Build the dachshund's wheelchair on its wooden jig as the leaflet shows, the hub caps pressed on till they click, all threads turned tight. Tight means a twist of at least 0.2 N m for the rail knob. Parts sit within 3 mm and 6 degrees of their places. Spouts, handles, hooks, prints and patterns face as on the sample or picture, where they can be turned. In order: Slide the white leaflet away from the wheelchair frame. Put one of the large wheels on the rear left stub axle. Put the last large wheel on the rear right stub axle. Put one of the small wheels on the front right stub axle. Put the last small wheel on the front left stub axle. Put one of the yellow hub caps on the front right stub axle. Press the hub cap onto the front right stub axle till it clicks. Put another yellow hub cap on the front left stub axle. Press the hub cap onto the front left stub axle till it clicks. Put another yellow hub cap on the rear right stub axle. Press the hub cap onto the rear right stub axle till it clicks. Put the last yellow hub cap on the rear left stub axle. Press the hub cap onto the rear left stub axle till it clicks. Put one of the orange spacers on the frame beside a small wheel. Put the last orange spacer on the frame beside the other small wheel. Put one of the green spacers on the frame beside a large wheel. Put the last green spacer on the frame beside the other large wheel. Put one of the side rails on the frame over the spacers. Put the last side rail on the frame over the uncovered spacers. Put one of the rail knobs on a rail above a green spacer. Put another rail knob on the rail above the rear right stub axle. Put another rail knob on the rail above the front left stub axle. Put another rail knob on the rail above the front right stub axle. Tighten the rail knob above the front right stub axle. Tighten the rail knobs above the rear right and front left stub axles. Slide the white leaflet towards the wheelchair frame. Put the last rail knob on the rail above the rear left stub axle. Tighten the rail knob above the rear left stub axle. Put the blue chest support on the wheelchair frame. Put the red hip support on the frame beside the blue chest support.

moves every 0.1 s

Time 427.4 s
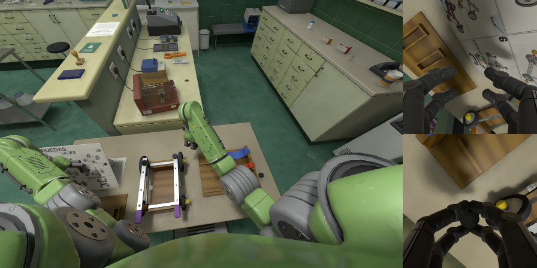C556 R492657339500600500455500411000t519494646i518506646m482506645r482494645e535613277 L363656294515599494541500591038t518527646i518473646m482473646r482527647e420598258 E492556

R478487483499482500500
R478487483500481501500
R478487482500481501500
R479487482500482500500
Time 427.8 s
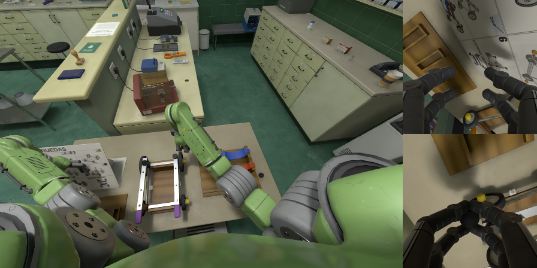C556 R482652331500600500482500402000t519494646i518506646m482506645r482494645e531609275 L363656294515599494541500591038t518527646i518473646m482473646r482527647e420598258 E492556

R480488483500483500500
R482489485500485501500
R487491489500489501500
R492494493500493500500
